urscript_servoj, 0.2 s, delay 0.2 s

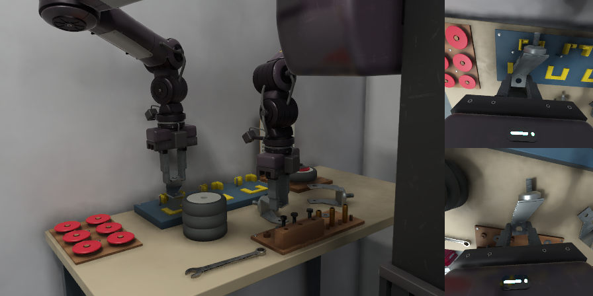R joints 89 2 -128 104 -54 -10 -15, 314 4 887, 0 0 -100, 42 -91 1, 31. L joints 81 43 -103 95 -71 -8 -29, 468 199 940, 0 0 -100, 17 -99 0, 31. Torso joints 860. Base. Camera -447 506 1202, 88 -42 -20, -44 -90 -3
servoj([1.5488, 0.0279, -2.2268, 1.8223, -0.9385, -0.1819, -0.2545]) # right
rq_move(184) # right
servoj([1.4093, 0.7425, -1.7973, 1.6575, -1.2450, -0.1480, -0.4996]) # left
rq_move(184) # left
set_torso([0.860])
set_base([0.000, 0.000, 0.0000])

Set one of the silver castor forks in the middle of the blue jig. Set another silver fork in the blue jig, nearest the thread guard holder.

servoj([1.5480, 0.0295, -2.2283, 1.8223, -0.9366, -0.1807, -0.2578]) # right
rq_move(209) # right
servoj([1.4000, 0.7416, -1.8009, 1.6513, -1.2315, -0.1568, -0.5060]) # left
rq_move(208) # left
set_base([0.000, 0.000, 0.0004])
